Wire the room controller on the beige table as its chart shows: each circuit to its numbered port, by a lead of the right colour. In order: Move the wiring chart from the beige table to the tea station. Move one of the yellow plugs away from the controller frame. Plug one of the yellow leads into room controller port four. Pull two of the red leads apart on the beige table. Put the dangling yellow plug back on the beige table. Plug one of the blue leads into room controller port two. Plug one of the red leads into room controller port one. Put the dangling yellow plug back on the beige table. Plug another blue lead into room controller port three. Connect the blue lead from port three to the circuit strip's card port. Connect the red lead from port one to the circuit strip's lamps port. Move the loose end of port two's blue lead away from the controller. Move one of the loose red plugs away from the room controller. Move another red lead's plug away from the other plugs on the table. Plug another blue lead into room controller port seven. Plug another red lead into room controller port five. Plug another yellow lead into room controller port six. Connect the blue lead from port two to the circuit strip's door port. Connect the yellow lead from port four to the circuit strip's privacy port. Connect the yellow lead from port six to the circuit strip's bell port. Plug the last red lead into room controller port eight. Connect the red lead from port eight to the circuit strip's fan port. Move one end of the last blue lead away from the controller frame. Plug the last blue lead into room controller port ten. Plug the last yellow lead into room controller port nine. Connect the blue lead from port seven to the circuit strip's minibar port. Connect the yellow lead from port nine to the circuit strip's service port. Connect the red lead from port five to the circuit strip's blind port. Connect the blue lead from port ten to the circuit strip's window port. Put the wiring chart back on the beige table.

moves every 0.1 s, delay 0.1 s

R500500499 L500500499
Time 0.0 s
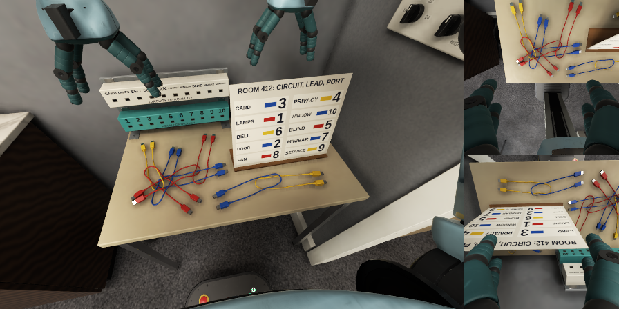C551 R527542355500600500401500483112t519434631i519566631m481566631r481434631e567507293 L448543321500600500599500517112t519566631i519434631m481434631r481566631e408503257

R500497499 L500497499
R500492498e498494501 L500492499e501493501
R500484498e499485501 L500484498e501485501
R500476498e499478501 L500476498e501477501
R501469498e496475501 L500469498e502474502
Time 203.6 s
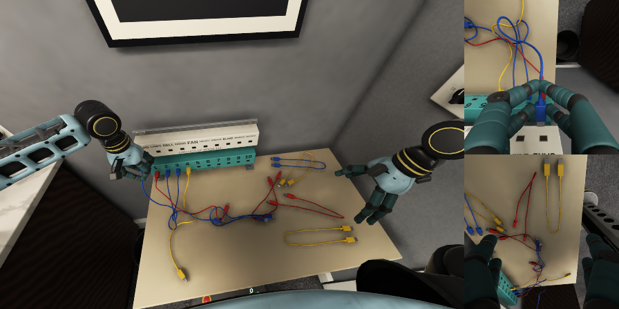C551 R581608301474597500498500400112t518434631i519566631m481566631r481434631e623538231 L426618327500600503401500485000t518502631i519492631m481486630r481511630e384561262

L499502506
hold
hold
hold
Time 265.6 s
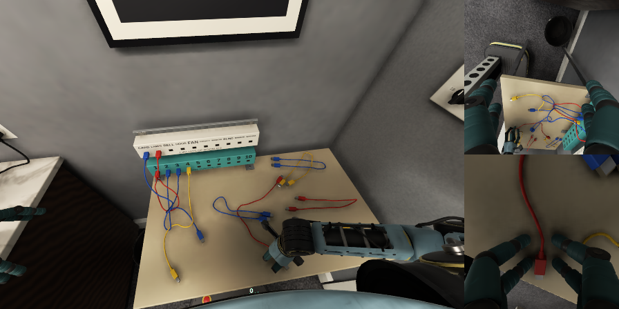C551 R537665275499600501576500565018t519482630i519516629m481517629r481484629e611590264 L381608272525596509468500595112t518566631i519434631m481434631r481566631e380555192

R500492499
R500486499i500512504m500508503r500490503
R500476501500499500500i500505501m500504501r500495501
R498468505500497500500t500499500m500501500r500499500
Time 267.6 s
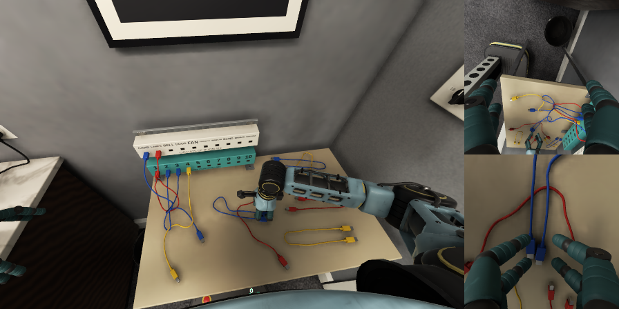C551 R526656310499600500502500600027t519479631i519522631m481522631r481478631e598591283 L381608272525596509468500595112t518566631i519434631m481434631r481566631e380555192

R482499510501515500500
R480506511500516499500
R485515508500512500500
R493520504500507500500
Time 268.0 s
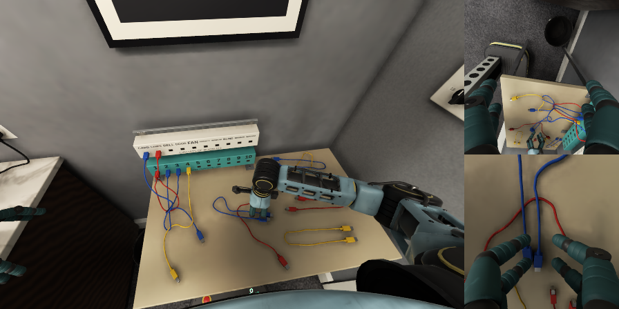C551 R521657313500600500516500599027t519479631i519522631m481522631r481478631e591595285 L381608272525596509468500595112t518566631i519434631m481434631r481566631e380555192

R498520501
R501517500
R501513499
R500508496
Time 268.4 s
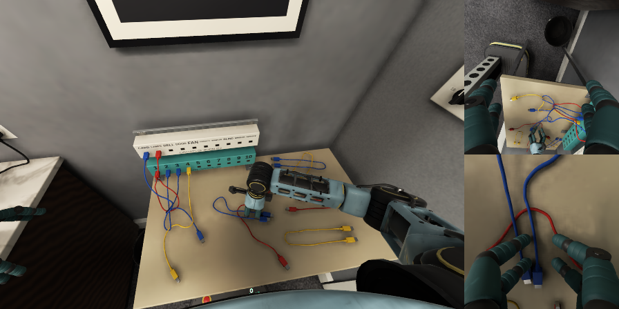C551 R519663314500600500521500598027t519479631i519522631m481522631r481478631e589597284 L381608272525596509468500595112t518566631i519434631m481434631r481566631e380555192

R499504492
R499502488
R499502487
R502502490i500495500
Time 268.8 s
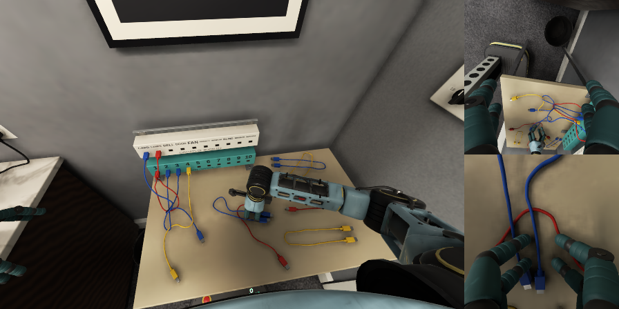C551 R519664312499600501521499598032t519479631i519527631m481522631r481478631e590598283 L381609272525596509468500595112t518566631i519434631m481434631r481566631e380555192

R506502492i500493500
R510502494i500491499
R512502495i500491499
R514502497i500492499
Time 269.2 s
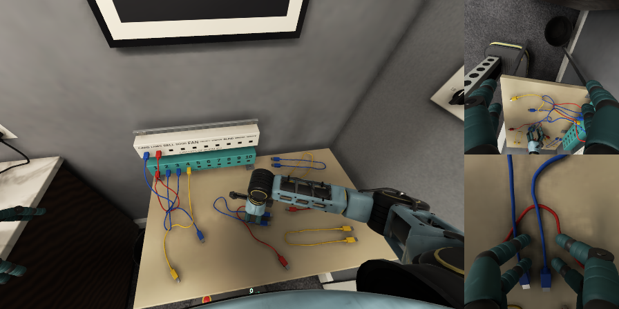C551 R521664310499600502521499598029t519479631i519524631m481522631r481478631e592597282 L381609272525596509468500595112t518566631i519434631m481434631r481566631e380555192

R515502498i500493499
R515502499
R514501500i500498500
R510501500i500501501
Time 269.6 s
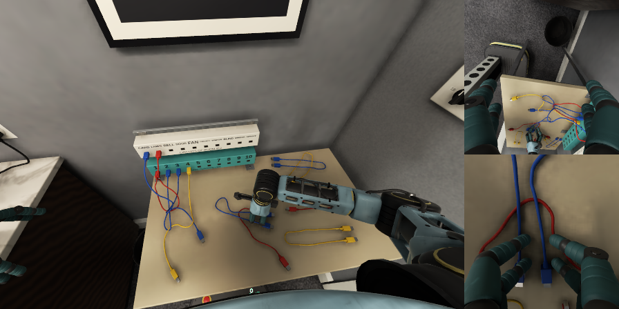C551 R525665310499600501521499598022t519479631i519516630m481522631r481478631e596596281 L381609272525596509468500595112t518566631i519434631m481434631r481566631e380555192

Ri500503501
Ri500505502
Ri500506502
Ri500507502
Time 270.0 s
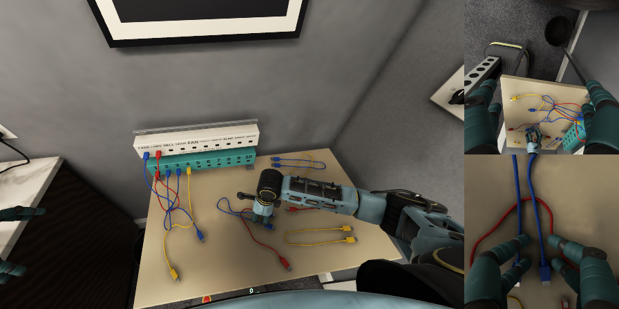C551 R526664310499600501521500598021t519479631i519516630m481522631r481478631e596595281 L381609272525596509468500595112t518566631i519434631m481434631r481566631e380555192

Ri500508502
R503500500i500509502
R504499500500499499500i500510502
R509499500500495499500i500510502
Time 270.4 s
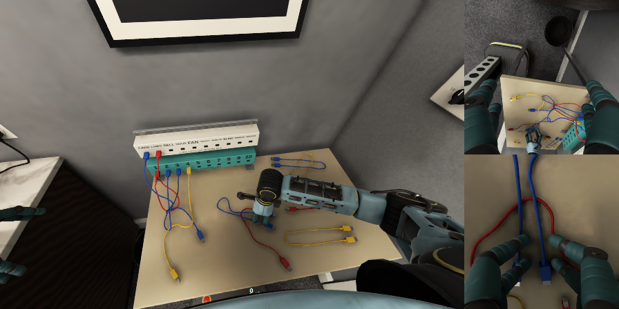C551 R526664310499600501520500598025t519479631i519519630m481522631r481478631e596595281 L381609273525596509468500595112t518566631i519434631m481434631r481566631e380555192

R513501500499491499500i500509502
R512502499499492500500
R508503499
hold
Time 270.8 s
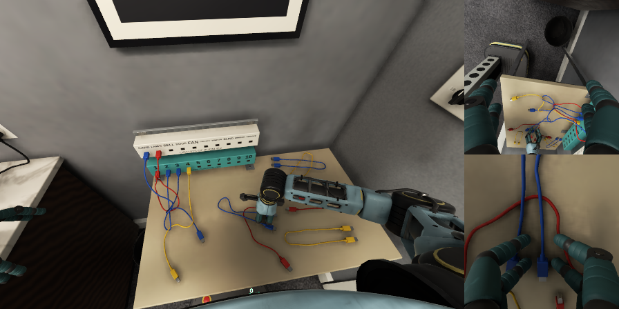C551 R529664310499600500512500599030t519479631i519524631m481522631r481478631e599594280 L381609272525596509468500595112t518566631i519434631m481434631r481566631e380555192

Ri500503501
hold
Ri500502501
hold
Ri500501502
R503503499500500502500
R505502499500500505500
